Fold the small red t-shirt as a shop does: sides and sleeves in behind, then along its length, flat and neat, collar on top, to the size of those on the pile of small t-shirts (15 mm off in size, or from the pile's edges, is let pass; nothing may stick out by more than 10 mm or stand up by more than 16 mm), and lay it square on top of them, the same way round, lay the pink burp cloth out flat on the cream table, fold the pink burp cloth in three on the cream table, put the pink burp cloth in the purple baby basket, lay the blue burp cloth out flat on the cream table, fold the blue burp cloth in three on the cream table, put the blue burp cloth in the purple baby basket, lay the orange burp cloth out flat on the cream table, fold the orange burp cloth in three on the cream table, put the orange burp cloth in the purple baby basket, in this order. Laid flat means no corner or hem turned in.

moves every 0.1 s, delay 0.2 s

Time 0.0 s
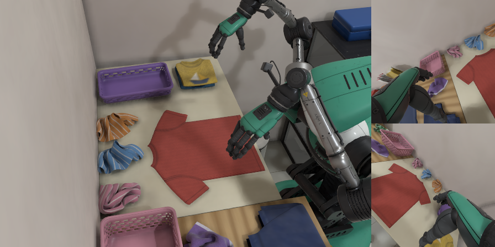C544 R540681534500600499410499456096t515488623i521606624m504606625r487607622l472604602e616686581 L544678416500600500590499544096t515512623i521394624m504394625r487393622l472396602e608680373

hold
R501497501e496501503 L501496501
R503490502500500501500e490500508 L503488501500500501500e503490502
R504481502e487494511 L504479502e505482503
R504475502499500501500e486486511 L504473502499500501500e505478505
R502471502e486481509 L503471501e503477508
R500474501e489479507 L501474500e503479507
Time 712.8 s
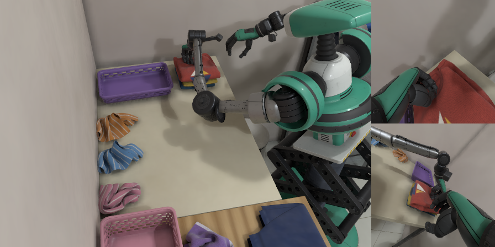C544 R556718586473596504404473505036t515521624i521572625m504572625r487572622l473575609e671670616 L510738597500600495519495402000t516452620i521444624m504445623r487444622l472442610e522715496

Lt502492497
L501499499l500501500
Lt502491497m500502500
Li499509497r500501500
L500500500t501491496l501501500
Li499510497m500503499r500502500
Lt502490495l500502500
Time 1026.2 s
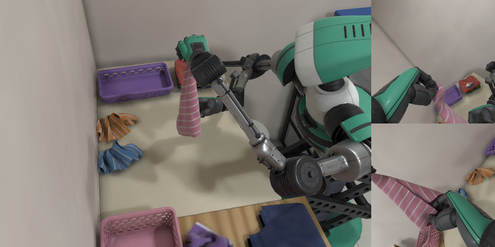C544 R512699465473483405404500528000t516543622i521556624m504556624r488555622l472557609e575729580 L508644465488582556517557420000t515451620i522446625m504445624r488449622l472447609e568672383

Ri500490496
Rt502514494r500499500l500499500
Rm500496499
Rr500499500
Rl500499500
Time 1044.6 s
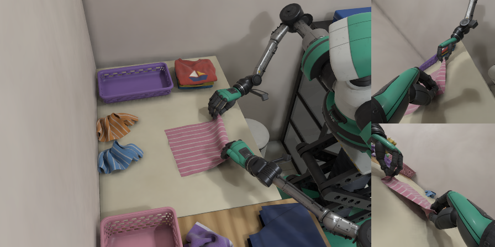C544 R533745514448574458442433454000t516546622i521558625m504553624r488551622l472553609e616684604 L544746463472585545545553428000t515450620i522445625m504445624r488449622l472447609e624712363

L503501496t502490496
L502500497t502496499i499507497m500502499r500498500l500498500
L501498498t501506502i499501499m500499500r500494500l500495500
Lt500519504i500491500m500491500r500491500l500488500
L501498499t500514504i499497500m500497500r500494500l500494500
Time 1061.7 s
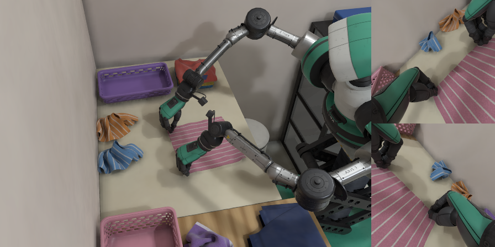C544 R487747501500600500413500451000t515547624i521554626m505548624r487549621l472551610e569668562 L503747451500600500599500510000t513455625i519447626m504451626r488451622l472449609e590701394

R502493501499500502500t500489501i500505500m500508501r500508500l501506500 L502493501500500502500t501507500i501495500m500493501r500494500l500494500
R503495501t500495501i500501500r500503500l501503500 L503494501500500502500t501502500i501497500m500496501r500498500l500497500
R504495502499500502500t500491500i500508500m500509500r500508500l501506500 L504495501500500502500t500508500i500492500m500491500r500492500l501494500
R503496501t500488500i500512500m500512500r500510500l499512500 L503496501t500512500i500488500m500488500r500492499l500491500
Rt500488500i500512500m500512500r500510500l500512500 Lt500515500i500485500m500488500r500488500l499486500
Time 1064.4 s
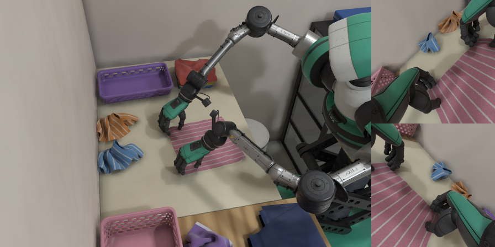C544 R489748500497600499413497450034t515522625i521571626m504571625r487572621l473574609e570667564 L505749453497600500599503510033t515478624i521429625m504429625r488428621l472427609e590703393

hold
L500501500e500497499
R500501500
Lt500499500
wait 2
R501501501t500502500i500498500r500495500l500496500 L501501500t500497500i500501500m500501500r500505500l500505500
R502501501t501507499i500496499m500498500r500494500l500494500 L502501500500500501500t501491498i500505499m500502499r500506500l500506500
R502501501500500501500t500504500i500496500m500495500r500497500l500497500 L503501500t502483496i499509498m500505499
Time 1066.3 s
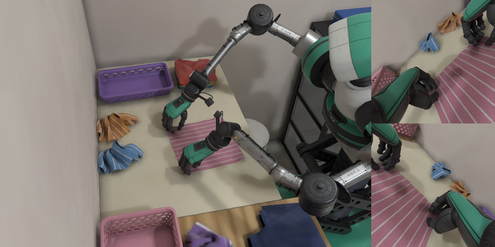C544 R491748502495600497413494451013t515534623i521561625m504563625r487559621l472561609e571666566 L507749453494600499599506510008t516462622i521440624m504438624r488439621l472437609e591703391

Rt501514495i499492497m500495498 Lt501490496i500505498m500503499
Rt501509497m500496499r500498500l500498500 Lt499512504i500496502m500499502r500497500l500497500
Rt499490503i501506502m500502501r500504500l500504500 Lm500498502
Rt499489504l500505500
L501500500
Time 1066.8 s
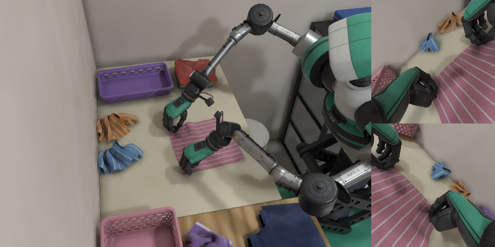C544 R492749502495600497413494451000t516544620i520555623m504557624r487556621l472558609e571666566 L507750453494600499599506510000t516456621i521443624m504441624r488442621l472439609e591703391

Rt500495502 Lt499504501
Rt500496501 Lt499504501
Rt500496501
Lt500504501
Rt500496501 L500501500t500504501
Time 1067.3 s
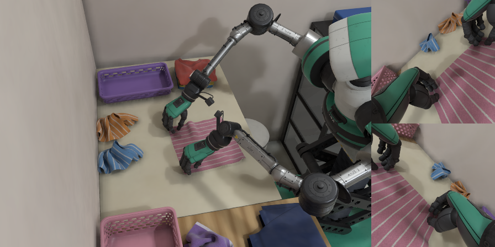C544 R492748502494600497413494451011t515535624i521561625m504560625r487561621l472563609e571666566 L508749453494600499599506510011t515465624i521440625m504439625r488439621l472437609e591702391

Lt500505501
R501500500t500492500i500503500m500504500r500504500l500503500 L500500500t500508501i500496500m500497500r500497500l500497500
R501497500t500492500l500504500 L500497500t500509500m500496500r500496500l500496500
R500494500t500493500l500503500 L500494500t500508500m500497500r500497500
R499492498501500499500t500492500i500507500m500506500r500507500l500507500 L498493500501500499500t500509500i500493500m500493500r500493500l501493500
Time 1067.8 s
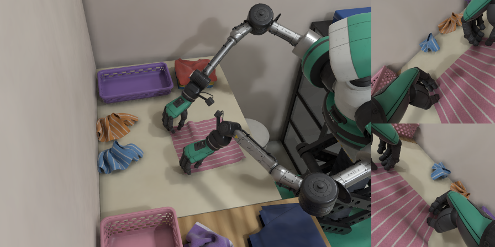C544 R492748502495600497413494451014t515532624i521561625m504561625r487561621l472564609e571666566 L508749453494600499599506510014t515468624i521439625m504439625r488438621l472436609e591702391

R499493497502500498500i500509500m500508500r500509500l500508500 L496494500501500498500t500506500i500491500m500492500r500492500l501492500
R499497497t500496500 L497497500500500498500t500503500m500493500
Rt500499500
L500499500
hold
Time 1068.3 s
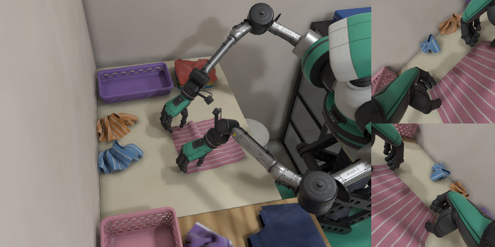C544 R491746501496600499413496451035t515521624i521571625m504571625r487572621l472574609e571665566 L507747453496600500599504510036t515479625i521428625m504429625r488428621l473426610e591701392

R501502500 L500502500
R501505500 L500506500
R500506500 L500507500
R500505500 L500506500
R500504500 L500504500
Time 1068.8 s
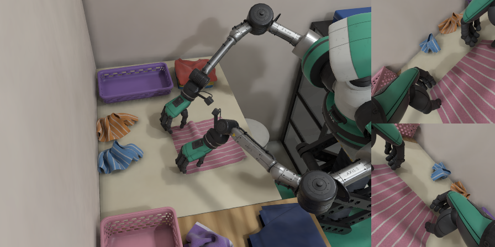C544 R492747501497600499413496451036t515521624i521572625m504572625r487573621l472574609e571665565 L506748453496600499599504510037t515479625i521427625m504428625r488427621l473426610e591702393

R501503500 L501503500
hold
R500502500 Lt501500500
Lt501500500
hold
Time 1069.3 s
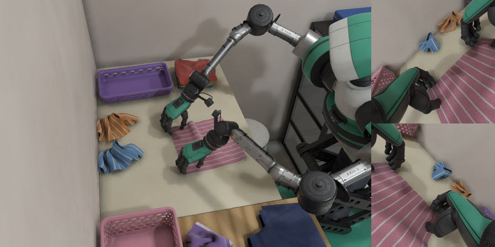C544 R492748501496600499413496451035t514522624i521572625m504572625r487573621l472574609e571666565 L507749453496600500599504510036t515478624i521427625m504428625r488427621l473426610e591702393

Rt501502500i500498500m500498500r500497500l500498500 Lt501498500i500502500m500502500r500502500l500502500
R500503500499500501500t501505500m500499500r500494500l500495500 L500503500500500502500t501497500i500501500m500501500r500505500l500505500
R500503501498500503500t501503500i500498500m500498500r500498500l500497500e501505506 L501504501500500503500t501491499i500503500m500502500
R501503502498500504500t501503500i500498500m500499500r500496500l501496500 L502504501500500504500t500497500i500504500m500503500r500502500l500502500
R501504502498500504500t501509498i499495499m500498500r500496500l501497500 L501504500499500504500t501497500i500502500m500502500r500503500l500503500
R501504501t500503500i500496500m500496500r500497500 L501504499499500503500t501491498i500505499m500504499r500503500l500503500
R501504500499500502500t500500501i500499500m500500501r500498500l500498500 L500505499500500502500t500498501i500504500m500505500r500504500l500504500
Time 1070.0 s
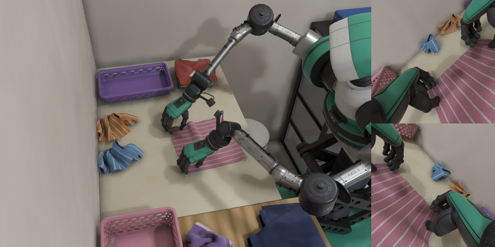C544 R492748501492600496413492451029t515525624i521569625m504570625r487568621l472570609e571667567 L507749454492600500599508510027t514473624i521431625m504431625r488432621l473430610e591703392

Rt501505499i500496499m500498499r500498500l500497500 L501504500500500502500t500499501
R500503501499500501500t500501501i500497500m500496500l500498500 L501503500500500502500i500502501
R500503501499500501500t501503500i500497500m500498500r500497500l500497500 Lt501499500i500501500r500504500l500504500
R500503501t501510498i500494499m500496500r500497500l500497500 Lt501493498i500505499m500503499r500504500
Rt500496501i500501500m500501500r500499500l500500501 L500504500499500500500t501501501i500501500m500501500r500503500
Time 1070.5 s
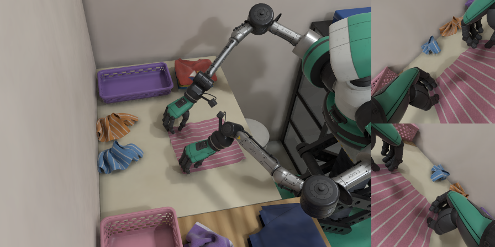C544 R492748501489599494414488451017t515533623i521564625m504566625r487564621l473566609e572666568 L507749454488599499599512510016t515467623i521436625m504436625r488436621l473434610e592704390

Rt500502500i500498500m500498500r500497500l500497500 Lt501498500i500503500m500502500r500502500l500502500
Rt499492502i500503501r500502500l500502500 Lt500508503i500498501m500499501r500496500l500496500
Rt500497501i500501500m500499500r500498500l500497500 Lt500509502m500499500r500496500
R500500501t499490502i500504500m500502500r500505500l500505500 L500502499t500514502i500496500m500496500r500494500l500494500
R500494501t500489502 L500495499t499514502i500497500
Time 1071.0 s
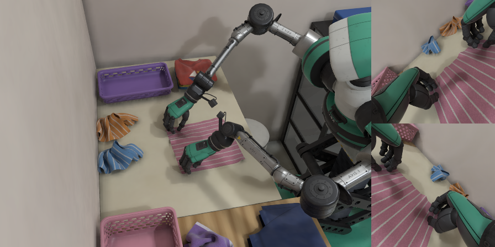C544 R492749501489599494414487451012t515536623i521562625m504563625r487562621l472564609e572667568 L507749454488599499599512510011t515464623i521438625m504437625r488438621l473436610e592704390

R501487501t500487502i500504501m500503500r500506500l500506500 L501488500500500499500t499513502m500498500e499491498
R501482501501499498500i500504501m500504501r500505500l500505500 L502483500500501497500t500509501i500496500m500497500r500496500l500496500
R504482501503498495500t500498500m500503500 L504482501500503495500t500500499r500497500
R509484502504498493500t500498500i500505500m500505500r500505500l500505500 L509483503500504493500t500500499i500494500m500494500r500494500l500494500
R516486504505497492500t500500499i500502500m500502500r500502500l500502500 L515485505500504491500t500498499i500497500m500497500r500498500l500498500
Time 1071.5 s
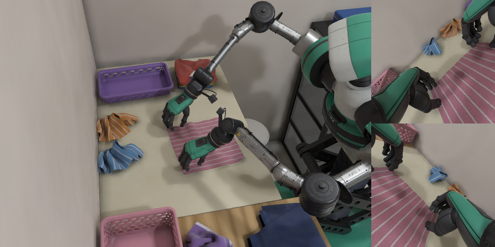C544 R493743502491599495414490450030t515523625i521568626m504568626r487568621l472570609e573665569 L508744454491600499599509509032t515480625i521433625m504433625r488432622l472430610e592701390

R521487506505497492500t500496500i500505500m500506500r500505500l500505500 L520487507501504491500t500503500i500495500m500494500r500495500l500495500
R524490508504497492500t500498500i500502500m500502500r500502500l500502500 L523490508501504491500t500502500i500497500m500497500r500497500l500497500
R524494508504498493500t500495500i500505500m500505500r500505500l500506500 L524493507500503492500t500505500i500495500m500495500r500495500l500495500
R521497507504498494500 L522496507500503493500
R513499504m500503500 L513498504
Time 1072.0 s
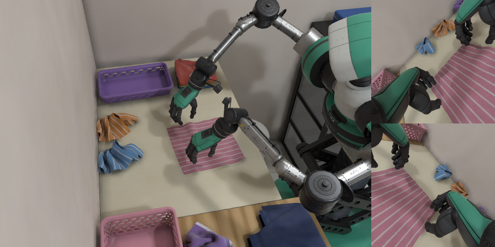C544 R503737505505600503416506446038t515520625i521573626m504573625r487574621l472576610e577661572 L518737457506600500600494502039t515480624i521426625m504426625r487426622l472424610e591697390

Lr500499500
R500500501
hold
L501500500
hold
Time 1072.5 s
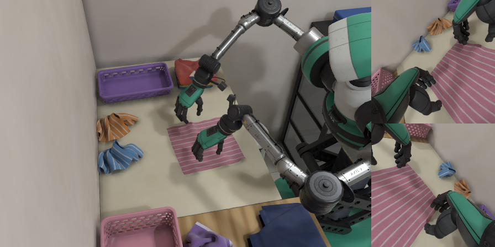C544 R507737506508599506417510445044t515517624i521576626m504577625r487577621l472580610e579660575 L522737459510599500599490500045t515483624i521423625m504423625r487423622l472421610e592697389

B495500500
B482499501
B466499502
B457498502
B457498501
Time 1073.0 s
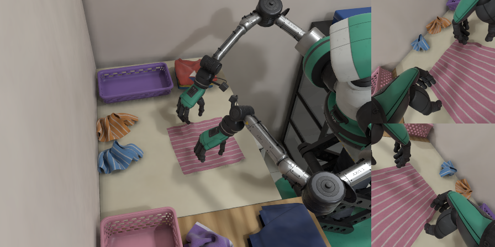C544 R511738507509599506417511445044t515517624i521577626m504577625r487577621l472580610e582661575 L526738459511599501599489500045t515483624i521423625m504423625r487423622l472421610e595697390

B465499501
B481500501
hold
hold
hold
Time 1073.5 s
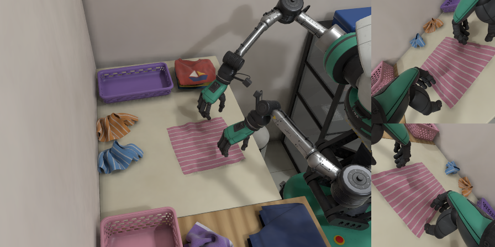C544 R529736511508600506417510444044t515517624i521577626m504577625r487577621l472580610e599661579 L545736463510600500600490500045t515483624i521423625m504423625r487423622l472421610e613697394

hold
hold
L500500500
hold
hold
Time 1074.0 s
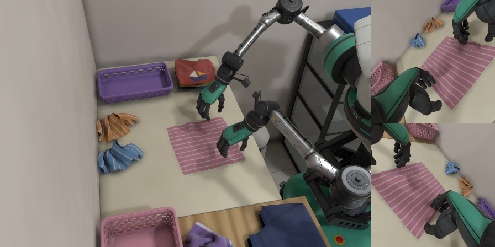C544 R528736511508599506417510444044t515517624i521577626m504577625r487577621l472580610e599660579 L544736463510599500599490500045t515483624i521423625m504423625r487423622l472421610e613697394

hold
hold
R500500500 L500500500
R500502500 L500502500
Re499494497 Le503495501
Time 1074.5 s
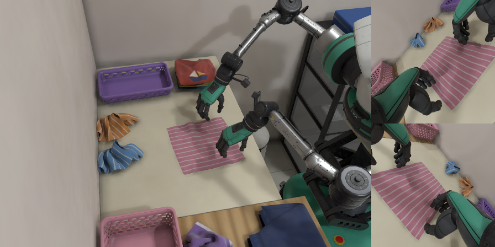C544 R528737510508599506418510444044t515517624i521577626m504577625r487577621l472580610e599661579 L544737463510599500599490500045t515483624i521423625m504423625r487423622l472421610e613697394

Re499489495 Le506490502
Re499486493 Le507486504
R502503500e498487492 Le508487504
R500502500e498486492 Le508485505
R500501499e498485491 Le508484505
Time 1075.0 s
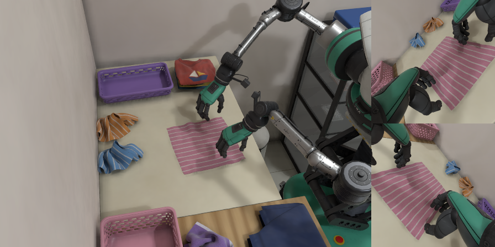C544 R528737511508599506418511444044t515517624i521577626m504577625r487577621l472580610e599657577 L544737463510599500599490500045t515483624i521423625m504423625r487423622l472421610e615694395

Re498486491 Le508485506
Re499487492 L500500500e507486506
Re499488493 L500499500e507486505
R501500500e499491494 Le505489504
Re500492496 L500499500e504491503
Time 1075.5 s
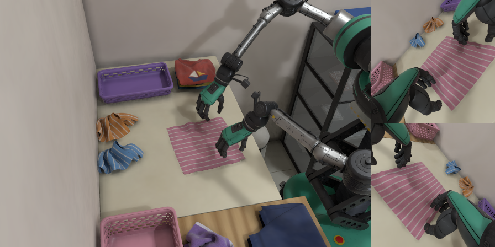C544 R528737511508599506418511444044t515517624i521577626m504577625r487577621l472580610e598649573 L543737463511599500599489500045t515483624i521423625m504423625r487423622l472421610e619685398

R500499500e500495497 Le503494502
L500498500
hold
hold
hold
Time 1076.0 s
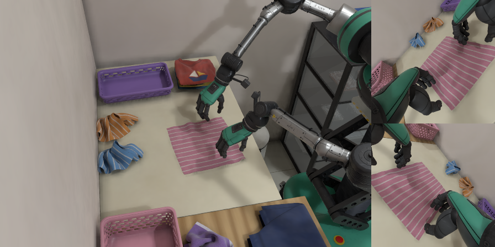C544 R528737511508599506418511444044t515517624i521577626m504577625r487577621l472580610e598646571 L544737463511599500599489500045t515483624i521423625m504423625r487423622l472421610e621681399

hold
R512494508498501503500 L505499502500499500500
R523490516496501506500 L510499504500498500500
R532486521495501508500 L515499506500497500500
R537486524495502509500 L517500506500497500500
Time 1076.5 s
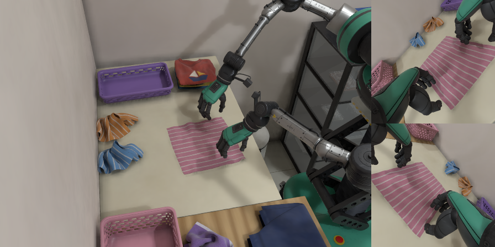C544 R531736513506600505417507445044t515517624i521577626m504577625r487577621l472580610e599645573 L544737463511599500599489501045t515483624i521423625m504423625r487423622l472421610e621681399

R539486525494502509500e545513553 L517500506500497500500
R539487525494502508500e552530555 L516500506500497500500
R535488523495502507500 L514500507500497500500
R529491519497501506500 L512501505
R517494510498500503500 L507500503
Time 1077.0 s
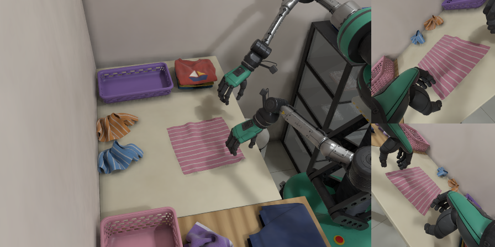C544 R550729524490599493416488448044t515517624i521577626m504577625r487577621l472580610e621647598 L553737467510599501599490507045t515483624i521423625m504423625r487423622l472421610e622682397

hold
R500500500501500500500
hold
R500500501
hold
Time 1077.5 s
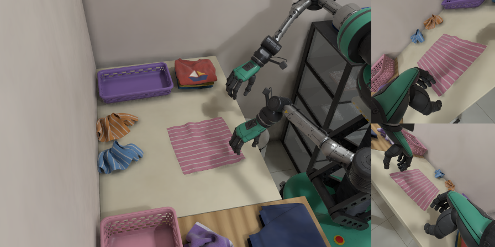C544 R556726526485598490416482448044t515517624i521577626m504577625r487577621l472580610e634660608 L555737468510599501599490508045t515483624i521423625m504423625r487423622l472421610e622683397

hold
hold
R500500501
hold
hold
hold
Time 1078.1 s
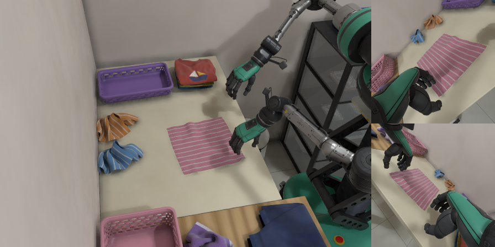C544 R556727527485598491416482448044t515517624i521577626m504577625r487577621l472580610e634660608 L555737468510599501599490508045t515483624i521423625m504423625r487423622l472421610e622683397

R500499500
R499499502
R498499505500502500500
R496500509500503499500
R495500513501504499500
R494500516501505500500e505505502
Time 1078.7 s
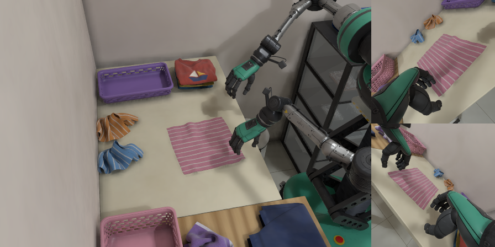C544 R555726528485598491415482450044t515517624i521577626m504577625r487577621l472580610e635661608 L555737468510599501599490508045t515483624i521423625m504423625r487423622l472421610e622683397

R493500518500506500500
R492501519500507499500
R492503519500507498500
R492503518500507498500e505512501
R493504516499507497500e502507501
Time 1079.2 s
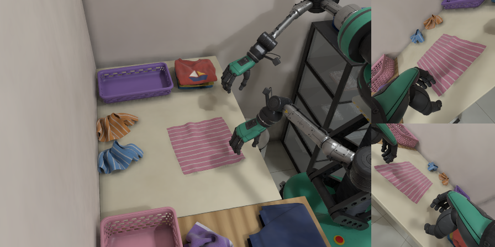C544 R551727537486599493410484459044t515517624i521577626m504577625r487577621l472580610e638664609 L555737468510599501599490508045t515483624i521423625m504423625r487423622l472421610e623682397

R494505513499507496500e495491499
R494504509499505496500e501524499 Le500497501
R494507504498504496500e502539498
R493509494497502495500e496546495
R491508485497500494500e487537491
